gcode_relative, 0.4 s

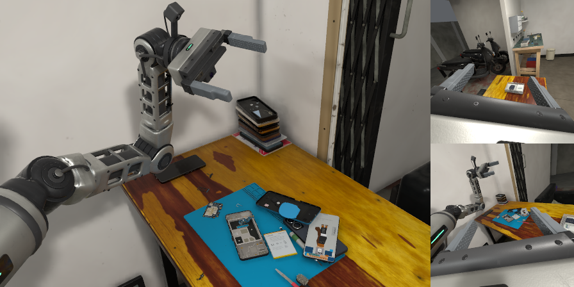R 401 -118 371, 2 100 -7, 100 -3 -6, 110. L 400 373 473, 92 -39 -7, -38 -83 -41, 110. Camera 513 -225 699, -24 82 -52, 97 23 -8

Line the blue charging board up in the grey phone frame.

T1 G91 G1 X-0.1 Y-0.2 Z24.2
T2 G91 G1 X0.0 Y-0.3 Z23.6
